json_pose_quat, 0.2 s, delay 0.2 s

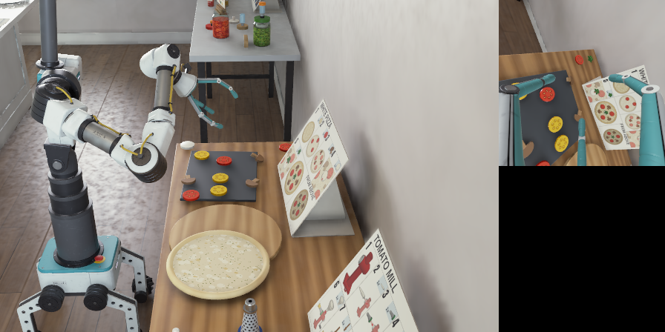R 590 -57 220, 72 19 -67, 54 -75 37, 123, tips 0 -68 199, 59 34 200, -59 34 200. Base. Camera 607 -1894 1066, 4 86 -50, 100 -4 0
{"arm": {"position": [0.590, -0.057, 0.220], "rotation": [0.055, 0.846, 0.347, 0.401], "gripper": 0.123, "thumb": [0.000, -0.068, 0.199], "index": [0.059, 0.034, 0.200], "middle": [-0.059, 0.034, 0.200]}, "base": [0.000, 0.000, 0.000]}

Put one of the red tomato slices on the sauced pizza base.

{"arm": {"position": [0.598, -0.044, 0.201], "rotation": [0.074, 0.855, 0.308, 0.411], "gripper": 0.113, "thumb": [0.000, -0.065, 0.199], "index": [0.057, 0.033, 0.200], "middle": [-0.057, 0.033, 0.200]}}
